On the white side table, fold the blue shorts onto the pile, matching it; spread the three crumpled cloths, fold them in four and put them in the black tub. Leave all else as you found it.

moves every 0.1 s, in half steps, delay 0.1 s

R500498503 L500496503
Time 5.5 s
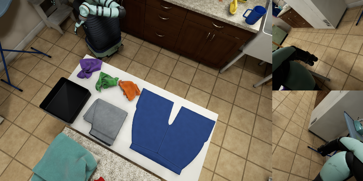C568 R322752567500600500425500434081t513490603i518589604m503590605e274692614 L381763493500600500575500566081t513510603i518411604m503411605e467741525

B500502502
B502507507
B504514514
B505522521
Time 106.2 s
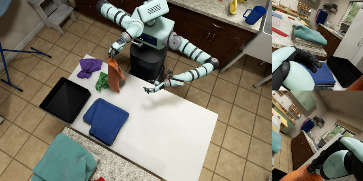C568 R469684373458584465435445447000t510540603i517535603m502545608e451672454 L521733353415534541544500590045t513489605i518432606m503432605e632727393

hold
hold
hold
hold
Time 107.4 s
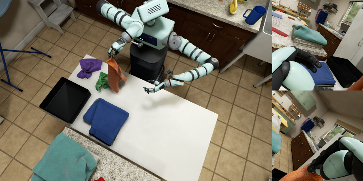C568 R469684374457584465435445447000t510540603i517535603m502545608e451672454 L519731351417534545548500588044t513489605i518432606m503432605e630729391

L455460468500522500500m500510500e432534440
L449458470501526502500t500495500m500505501e421526441
L446458480501528502500t500496500i500505500m500505500e410522444
L445462488501530502500t500496500
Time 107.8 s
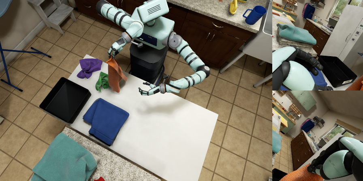C568 R469684373458584465435445447000t510540603i517535603m502545608e451671454 L509724346426533559562499578032t513484605i518439606m503439605e614735378

L443468497500530503500t500496500e400520457
L444472504500532503500t500496499i500504499e393522464
L444480511501532502500t501486497i499510498m500505499e391518473
L444486518501532502500t500498500i500502500m500501500e395510482
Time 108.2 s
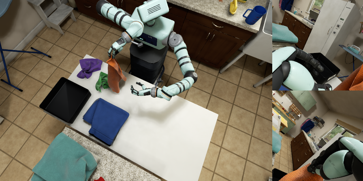C568 R469684373458584465435445447000t510540603i517535603m502545608e451671455 L498718346443531576580500560022t513478604i518445605m503442605e591738370

R499498506 L447492526501530502500i500497500e404506490
L450498534500528500500e412506497
L457504546500526500500e427516501
L465512557500524500500t500502500e442530505
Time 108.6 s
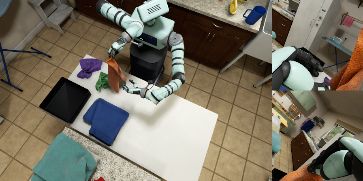C568 R469684374458584465435445447000t510540603i517535603m502545608e451671455 L487719355463530588592500539024t513478604i518442605m503442605e573741369

L472514557500520500500e451536508
L479512552498516501500e463530510
Ri497481487 L487508534498510501500
hold
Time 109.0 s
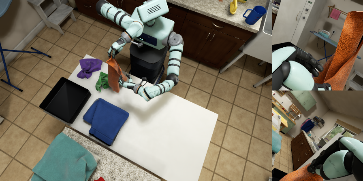C568 R469684373458584465435445447000t510540603i517535603m502545608e451671455 L483721363472531591595501530025t513480604i518442605m503442605e566747371

hold
hold
hold
hold
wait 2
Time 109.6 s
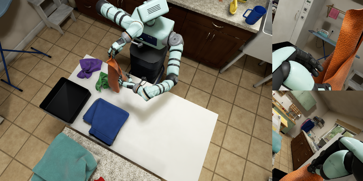C568 R469684373458584465435445447000t510540603i517535603m502545608e451671455 L483722363472531591596500530025t513480604i518442605m503442605e566747371

hold
hold
L497500512
L494504522
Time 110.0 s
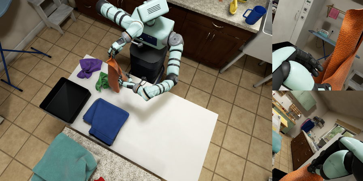C568 R469684373458584465435445447000t510540603i517535603m502545608e451671455 L483722363472531591596500530025t513480604i518442605m503442605e566747371

L491504529
L491504531
L491506531
L489506530
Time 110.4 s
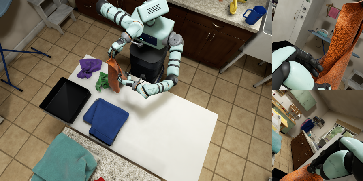C568 R469684373458584465435445447000t510540603i517535603m502545608e451671455 L481723369472531591596500530025t513480604i518442605m503442605e567751371

L493506527
L495504524
L496500515
L497498507
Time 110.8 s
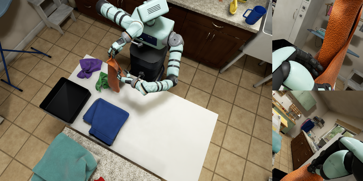C568 R469684373458584465435445447000t510540603i517535603m502545608e451671455 L479725374472531591596500530025t513480604i518442605m503442605e567753372

hold
hold
hold
hold
